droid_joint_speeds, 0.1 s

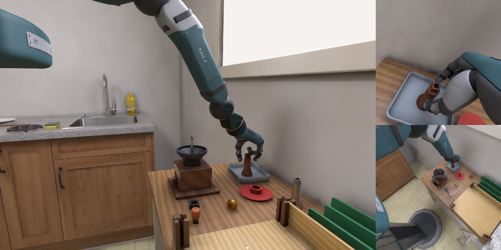R joints -2 86 65 -11 28, 739 59 920, 10 29 -95, 94 -33 0, 24, tips 15 19 125, 16 74 125, 6 44 72. Torso joints 936. Base. Camera 271 -562 1189, 35 92 -19, 93 -36 -1

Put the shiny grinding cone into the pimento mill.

[0.00, -0.16, 0.17, -0.01, 0.00, 0.75, 0.000, 0.000, 0.000, 0.000, 0.000, 0.000, 0.000, 0.000, 0.000, 0.001, 0.000, 0.000, 0.00]
